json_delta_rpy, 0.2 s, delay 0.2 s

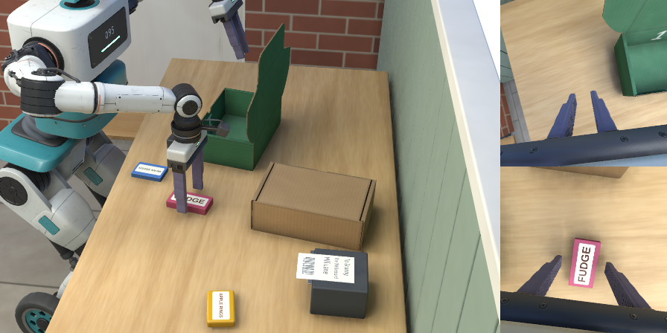R 486 -286 807, 1 0 -100, 1 -100 0, 88. L 422 267 922, 34 0 -94, 1 -100 0, 30. Base. Camera 1068 -1587 1869, -26 78 -57, 95 32 1

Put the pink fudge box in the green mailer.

{}
